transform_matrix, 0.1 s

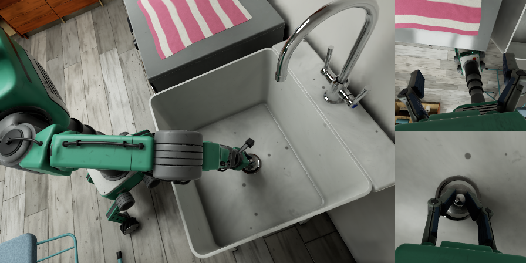R 500 -523 34, 49 -12 -87, -25 -97 0, 18. L 506 25 596, 0 0 -100, 0 -100 0, 116. Base. Camera 281 -771 977, 13 47 -87, 77 -60 -21
right matrix: 0.837 -0.250 0.486 0.500 -0.218 -0.968 -0.124 -0.523 0.501 -0.002 -0.865 0.034; gripper: 0.018
left matrix: 1.000 0.000 -0.002 0.506 0.000 -1.000 0.002 0.025 -0.002 -0.002 -1.000 0.596; gripper: 0.116
base: 0.000 0.000 0.000

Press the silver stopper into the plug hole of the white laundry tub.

right matrix: 0.837 -0.250 0.487 0.500 -0.217 -0.968 -0.124 -0.523 0.502 -0.002 -0.865 0.025; gripper: 0.000
left matrix: 1.000 0.000 -0.002 0.505 0.000 -1.000 0.002 0.025 -0.002 -0.002 -1.000 0.596
